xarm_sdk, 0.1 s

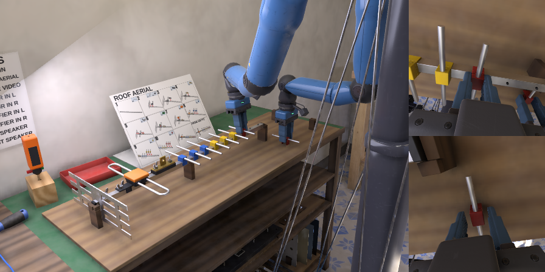R 368 -250 43, 0 0 -100, 1 -100 0, 36. L 469 -90 106, -17 0 -99, -1 -100 0, 19. Base. Camera -415 1012 666, 65 -66 -38, -72 -69 -4
right.set_servo_cartesian([368.0, -250.5, 42.7, 179.9, -0.1, 0.4])
right.set_gripper_position(328)
left.set_servo_cartesian([469.2, -89.6, 106.3, -179.9, 9.9, -0.5])
left.set_gripper_position(173)
base.move(0.0, 0.0, 0.0)

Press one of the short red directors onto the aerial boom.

right.set_servo_cartesian([368.2, -250.7, 42.4, 179.9, 0.0, 0.4])
left.set_servo_cartesian([469.3, -89.7, 106.0, -179.9, 10.0, -0.5])
left.set_gripper_position(0)
base.move(0.0, 0.1, 0.0)
